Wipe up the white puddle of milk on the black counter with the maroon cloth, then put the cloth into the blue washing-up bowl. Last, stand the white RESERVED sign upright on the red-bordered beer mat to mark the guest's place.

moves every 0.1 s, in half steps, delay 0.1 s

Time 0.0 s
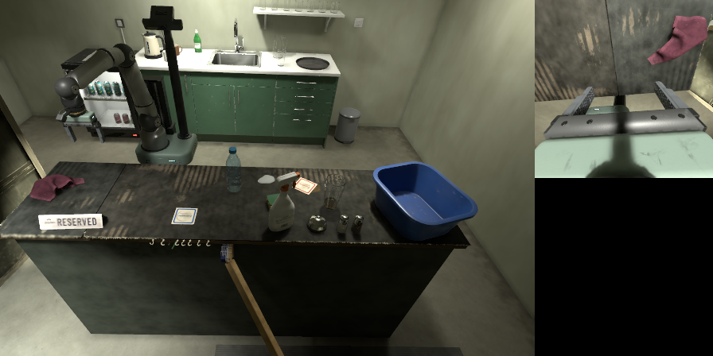C539 R319670517500600500400500501110e340607605

hold
R490508497500506500500
R474520493500516500500
R456532489500524500500
R444540488500532500497
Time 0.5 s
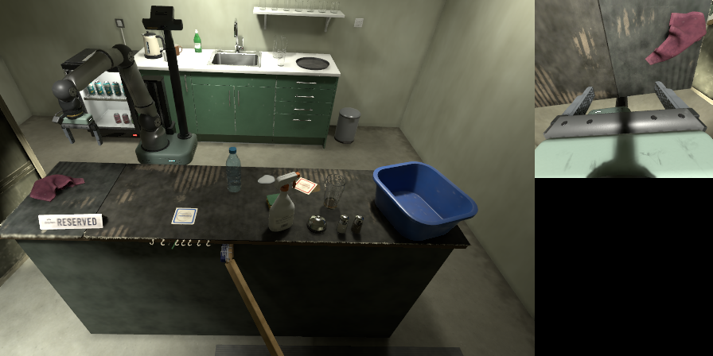C539 R315673516500600500400500509110e339608603

R440546486498536501500
R439546485498536501500
R438546486500536500500
R438548486500536500497
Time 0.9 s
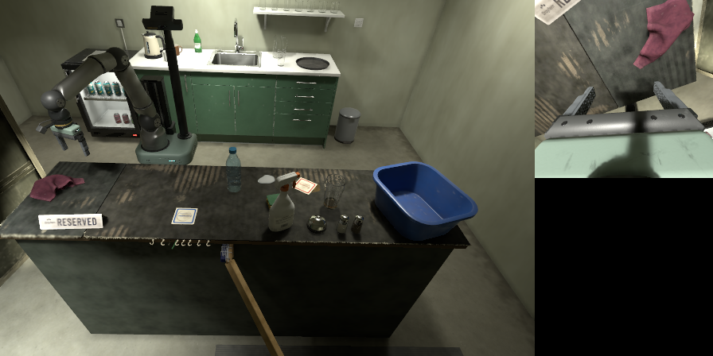C539 R302683513500600500407500536107e335610597

R438548486498536501500
R438546486498536501500
R439548485498536501500
R441550483498536501496
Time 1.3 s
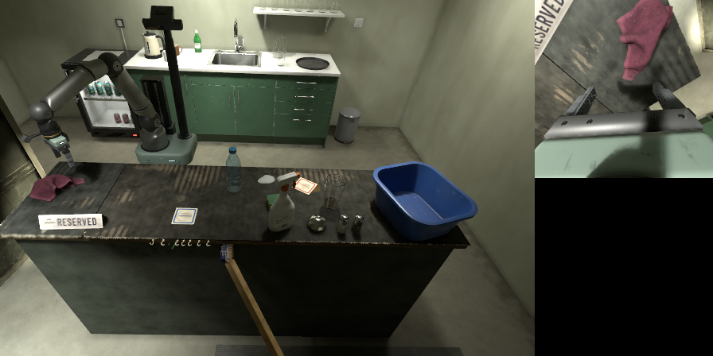C539 R287694510499600500420500560104e329613589

R442550485498536501500
R440550486498536501500
R444550488498534501500
R451550490500532500500
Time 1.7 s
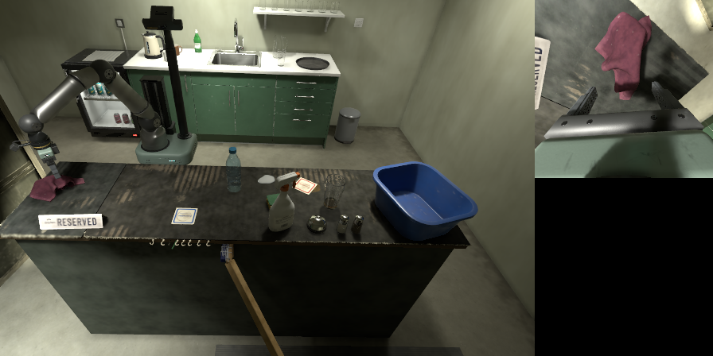C539 R274706506499600499440500580100e323618580

R467552491500524500500
R483554495498512501500
R497550500
R500544500500500500500
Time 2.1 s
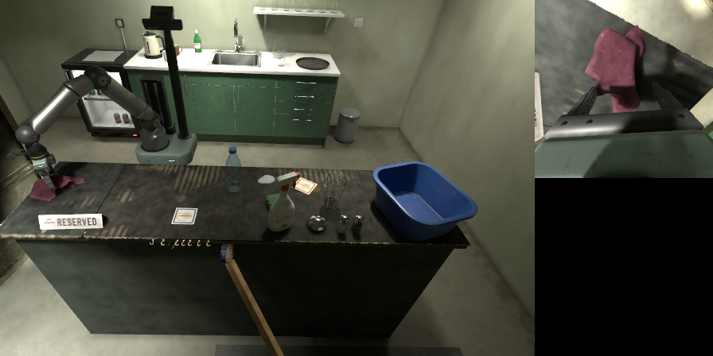C539 R268717505498600499453500588100e318623574

R499530498
R500512500
hold
hold
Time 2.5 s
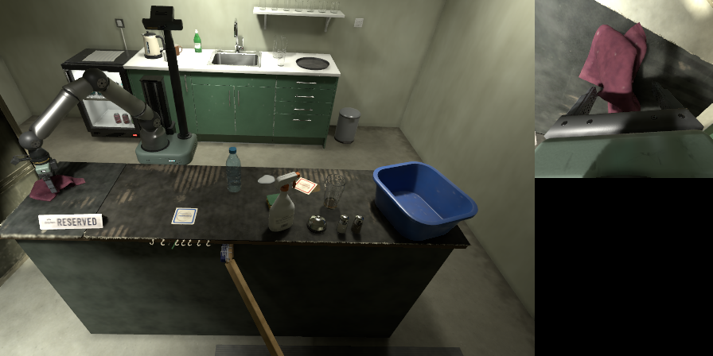C539 R268723505499600499453500588100e317625572

hold
hold
R500500500500500500460
R500500500500500500460
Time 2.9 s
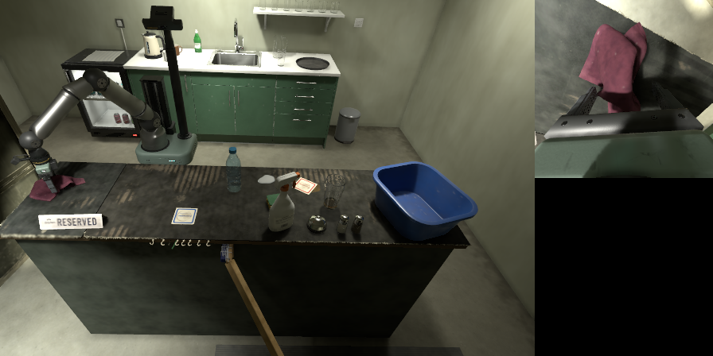C539 R268723505499600499453500588095e317625572

R500500500500500500460
R500500500500500500460
R500500500500500500490
R500500500500500500490
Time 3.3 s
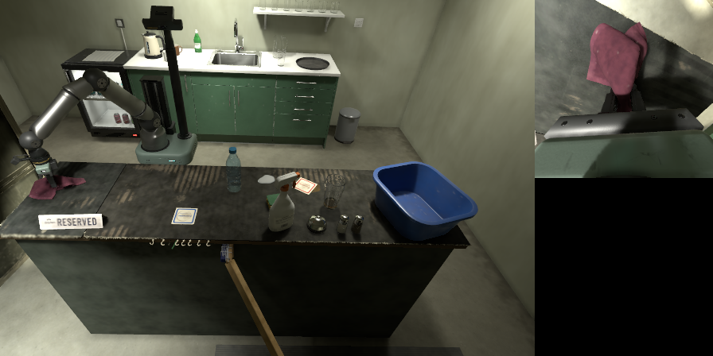C539 R268723505499600499453500588021e317625572

R500500500500500500490
R500500500500500500490
R500500500500500500490
R500500500500500500490
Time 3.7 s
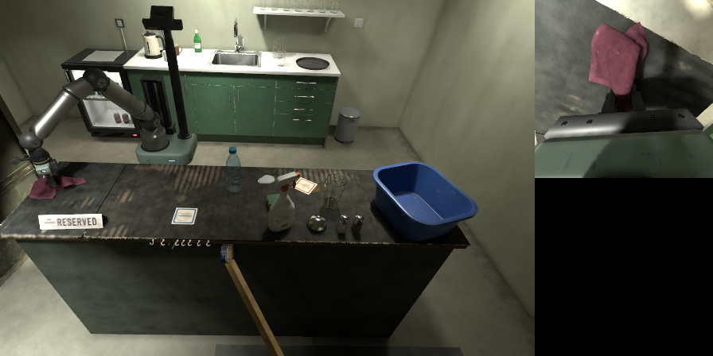C539 R268723505499600499453500588014e317625572

R500500500500500500493
R500500500500500500493
R500500500500500500494
R501484502500500500494
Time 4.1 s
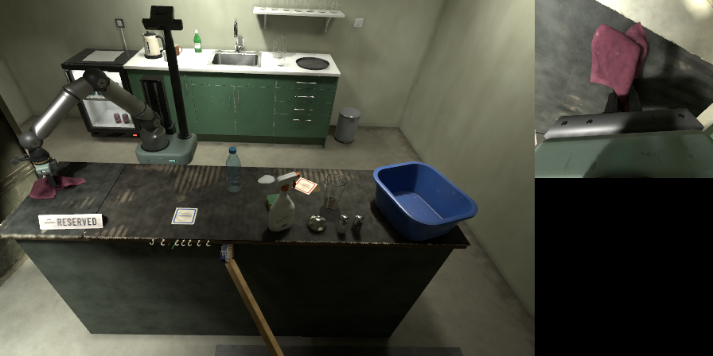C539 R268722505499600499453500588012e317625572

R504458505500500500494
R509432511
R516414520500498500500
R525410534502498499500
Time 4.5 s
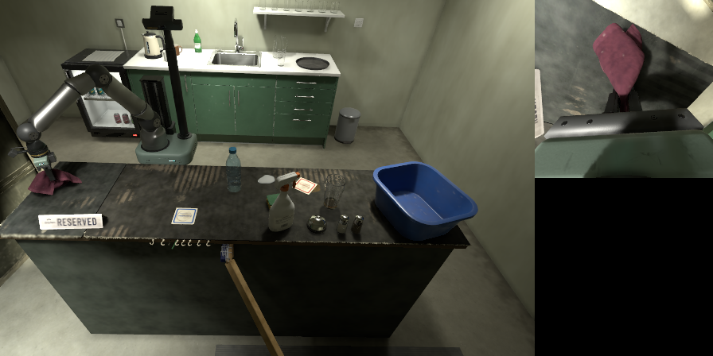C539 R270711507498600499452500588012e319622575

R534418549
R542430559
R548440569
R553452576502498499500
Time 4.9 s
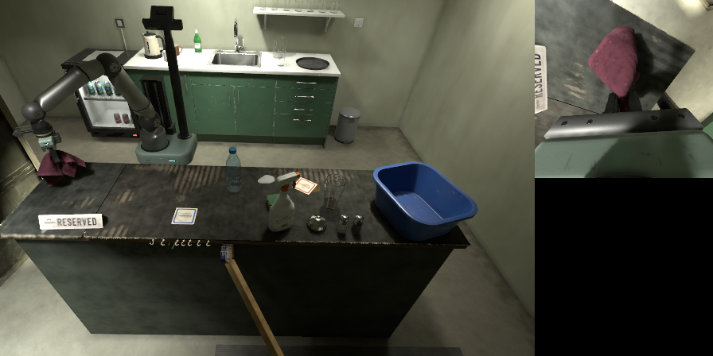C539 R279693520499600499452500588012e329611593

R555462579
R556472580502498499500
R558478582
R556484580
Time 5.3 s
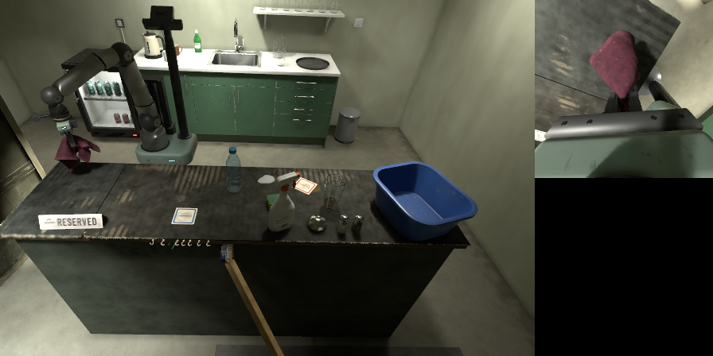C539 R292686538499600499451500587012e340606613

R554488577502498499500
R544494565
R532496546
R519498523
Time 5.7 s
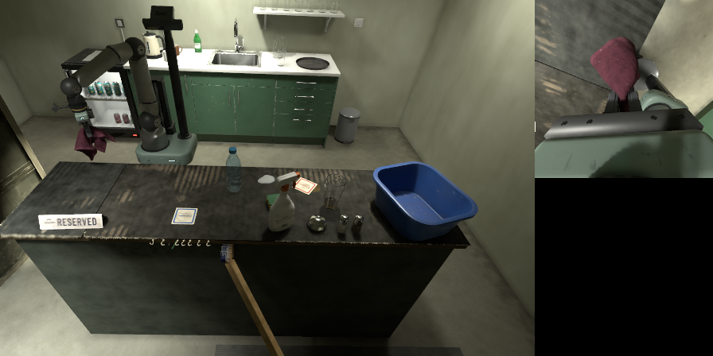C539 R301684552499600499450500587012e346606627

R506500508
hold
R500500500
hold
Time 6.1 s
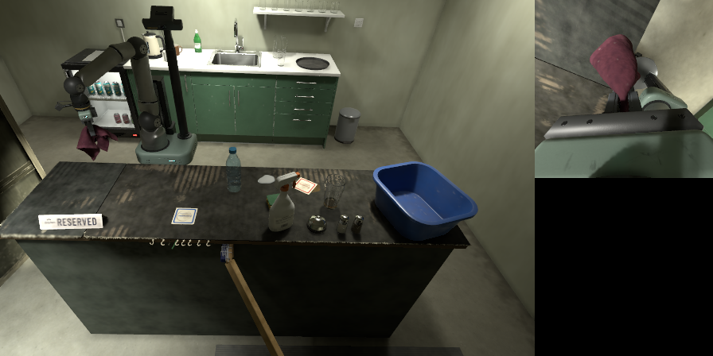C539 R303684554500600500450500587012e347606630

hold
hold
hold
hold
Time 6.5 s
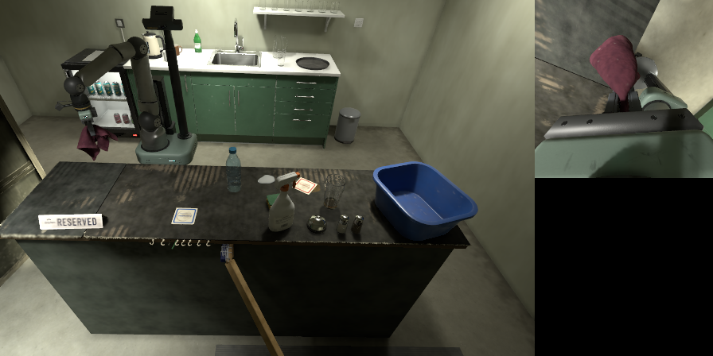C539 R303684554500600500450500587012e347606630

B500501500
B500505500
B500511500
B500517500
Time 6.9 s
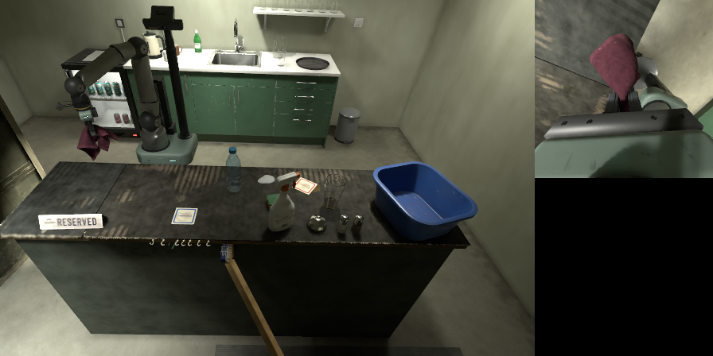C539 R304684554500600500450500587012e348606630

B500522500
B500528500
B500533500
B500539500
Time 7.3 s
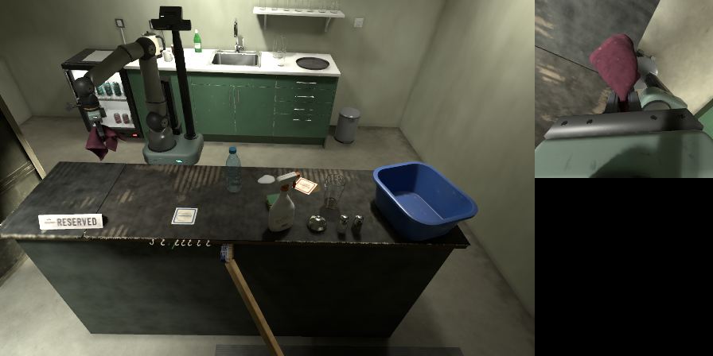C539 R315684553500600500450500587012e358606630

B500543500
B500548500
B500552500
B500556500
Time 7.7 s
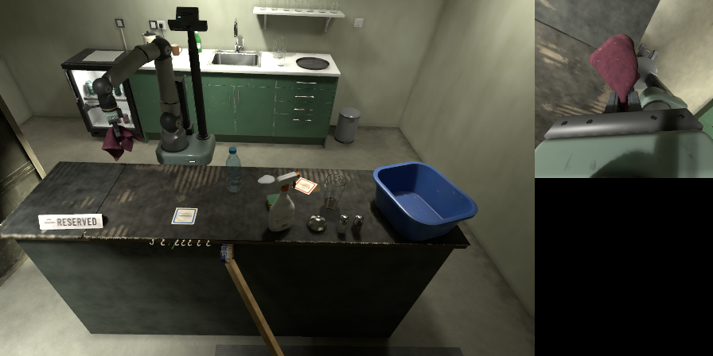C539 R335684553500600500450500587012e377606630

B500559499
B500563499
B499566500
B499567500
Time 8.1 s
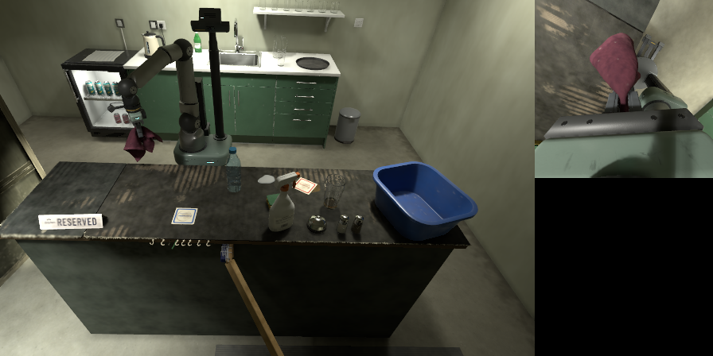C539 R362684553500600500450500587012e403606630

B500568500
B500571500
B500572500
B500572500
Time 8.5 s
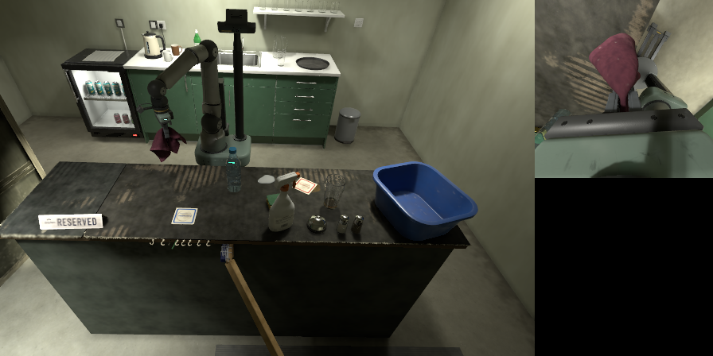C539 R393684553500600500450500587012e434606629

B500571500
B500570500
B499569500
B499568499
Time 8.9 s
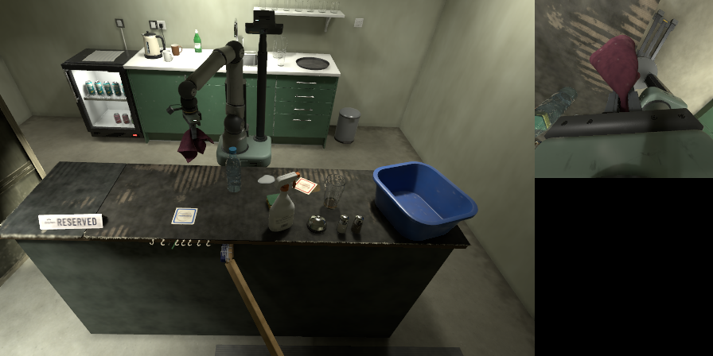C539 R425684553500600500450500587012e466606629

B500566499
B500564500
B500561500
B500558500
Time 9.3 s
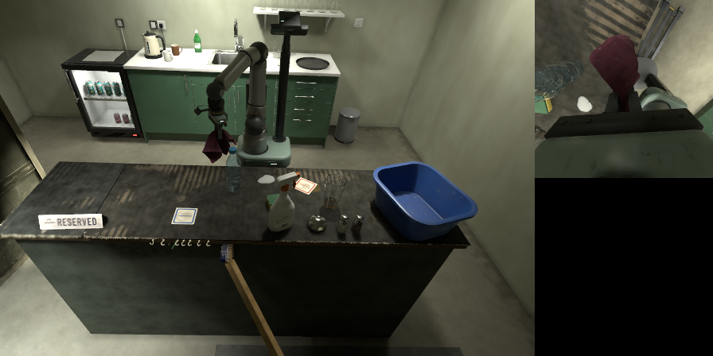C539 R455684553500600500450500587012e496606629

B500554500
B499549500
B499545500
B500540500
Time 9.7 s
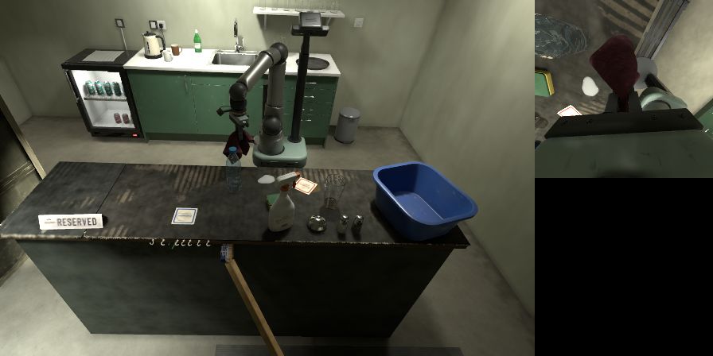C539 R478684553500600500450500587012e521606629

B500535500
B500530500
B500525500
B500519500
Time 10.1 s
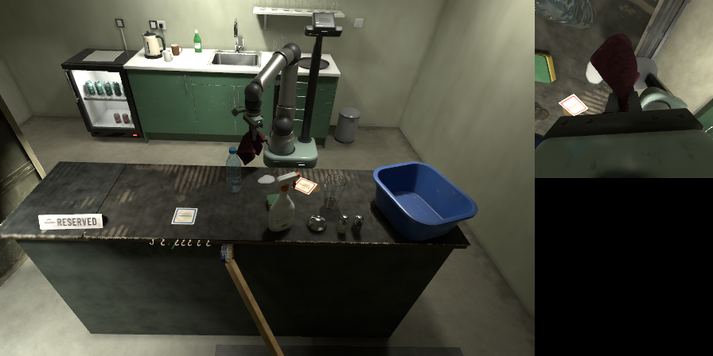C539 R494684552500600500450500587012e539606629

B500513500
B500507500
hold
hold
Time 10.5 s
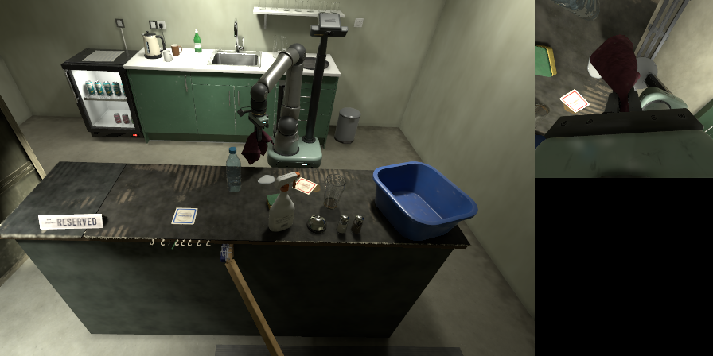C539 R498684552500600500450500587012e543606629

hold
hold
hold
hold
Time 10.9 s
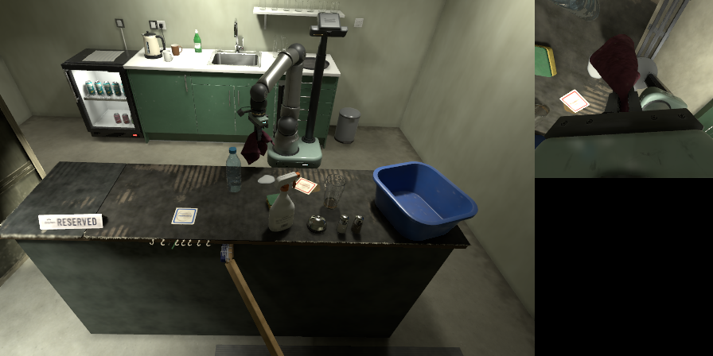C539 R498684552500600500450500587012e543606629

hold
hold
hold
hold
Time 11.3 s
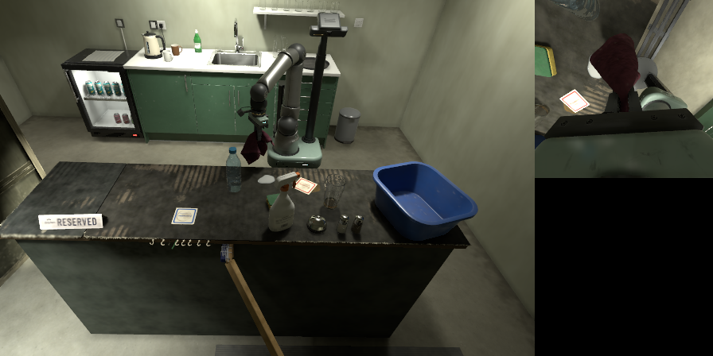C539 R498684552500600500450500587012e543606629

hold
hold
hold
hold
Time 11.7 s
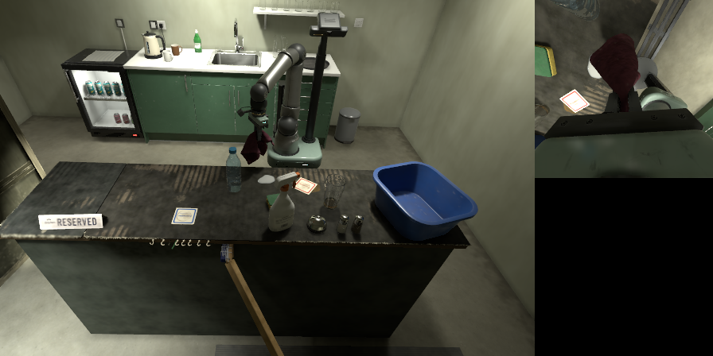C539 R498684552500600500450500587012e543606629

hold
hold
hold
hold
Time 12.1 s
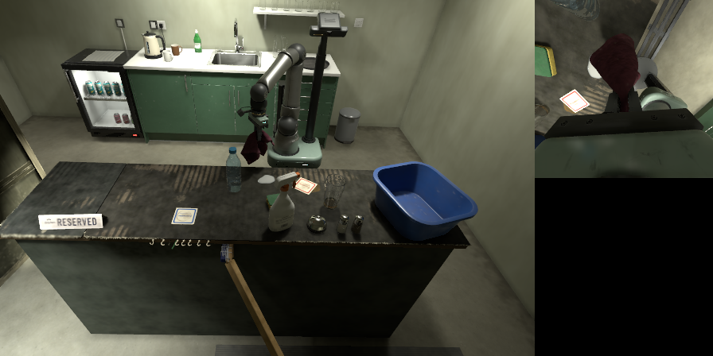C539 R498684552500600500450500587012e543606629

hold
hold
R509518485500496500500
R518540468500492500500
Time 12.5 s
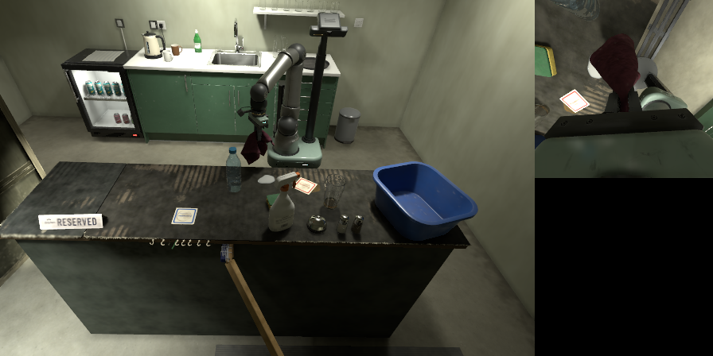C539 R498684552500600500450500587012e543606629

R524558453500490500500
R528568445500490500500
R530574441500488500500
R528578442500486500500
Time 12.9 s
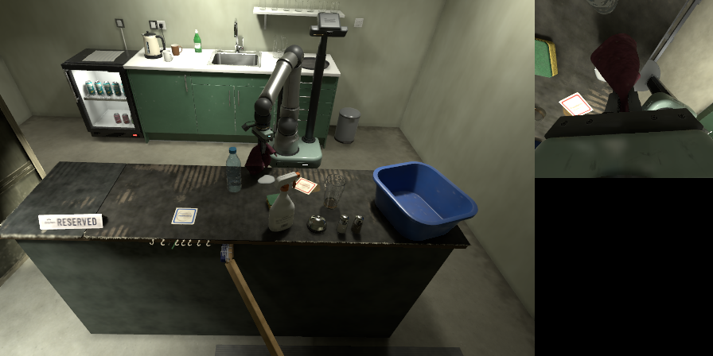C539 R504698541500600501444499583012e539606619

R527578448499486498500
R525576454499488498500
R516572472497492500500
R507566489498496501500
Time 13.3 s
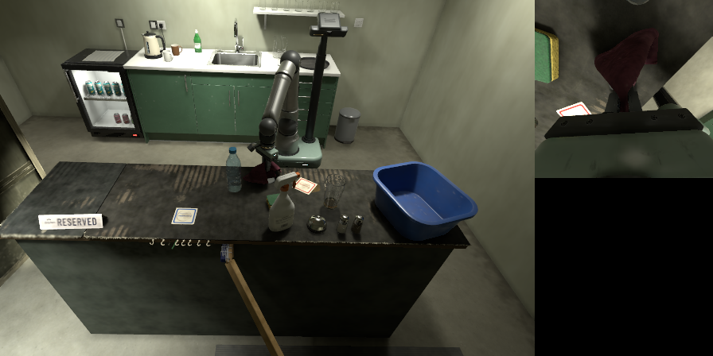C539 R510717530500600500436500577012e534608601

R502552499
R499540498500498500500
R498522501
hold
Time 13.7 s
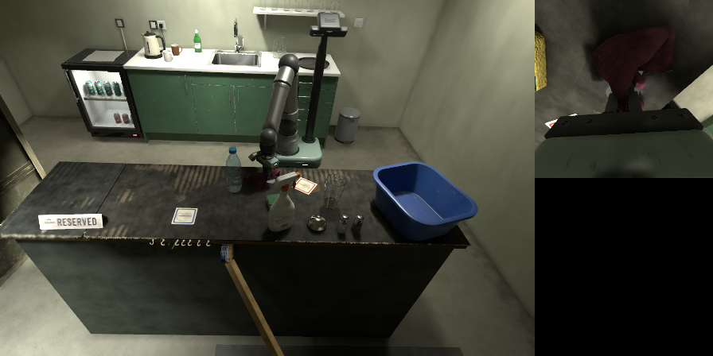C539 R510725529500600500436500577012e532609596

hold
R521508491
R540508476
R530508451
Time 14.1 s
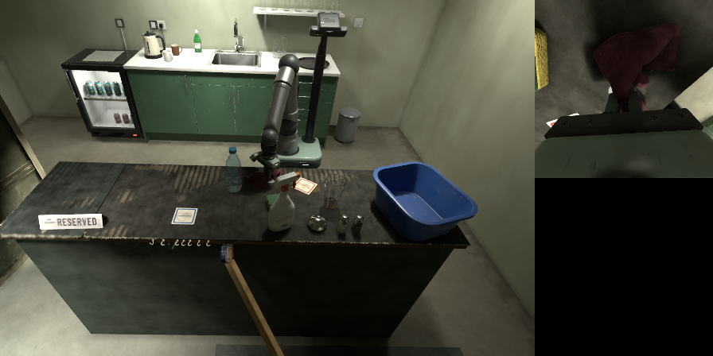C539 R513726527499600500436499577012e533610594

R503504439
R466504463
R440502505
R433500538
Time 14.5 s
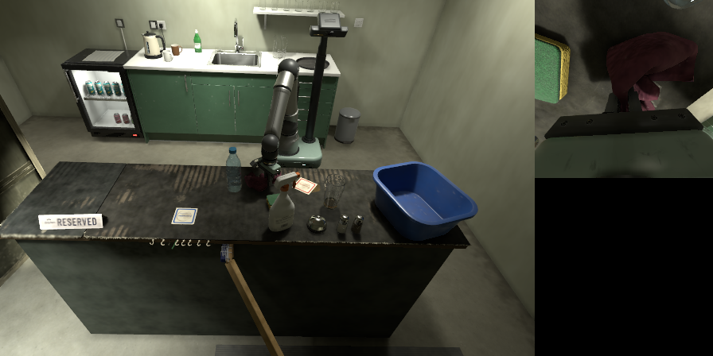C539 R510726520500600500436500576012e531612588

R442500556
R464500570
R487500577
R521500565
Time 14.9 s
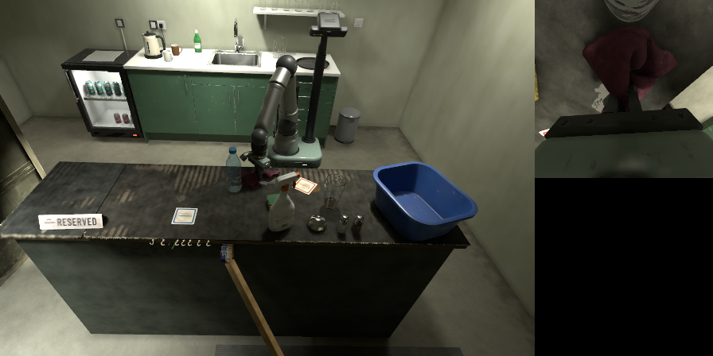C539 R500726533500600499436500577012e529610594

R552502543
R569502509
R572500478
R564500452
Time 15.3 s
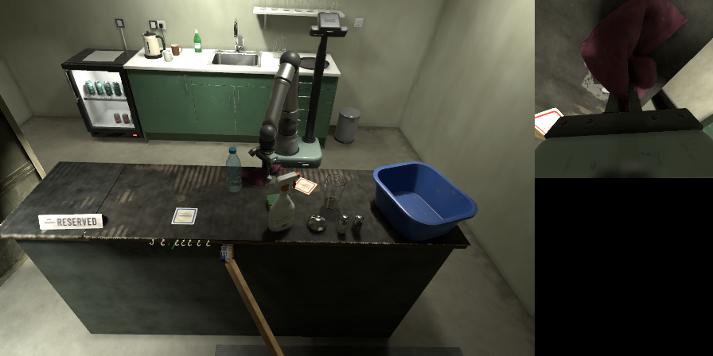C539 R511726539499600500436500577012e534608603

R550500437
R526502426
R501502425
R465500443
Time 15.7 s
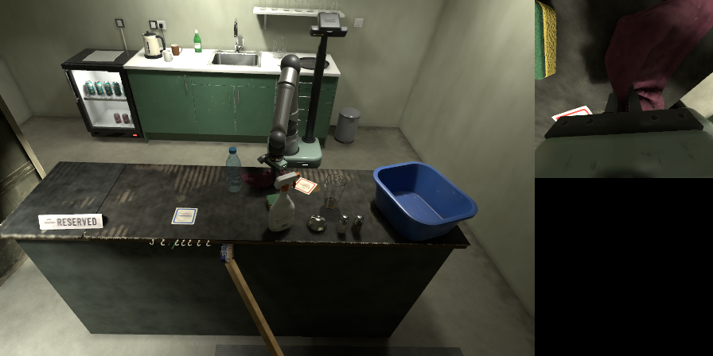C539 R520726525500600501436499577012e534610595

R438500467
R428502503
R431500532
R442500556
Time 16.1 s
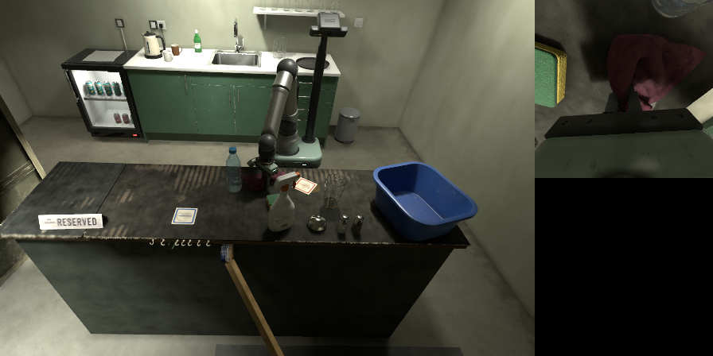C539 R507726521500600500436500577012e530612588

R457502568
R484500574
R512500572
R544500549
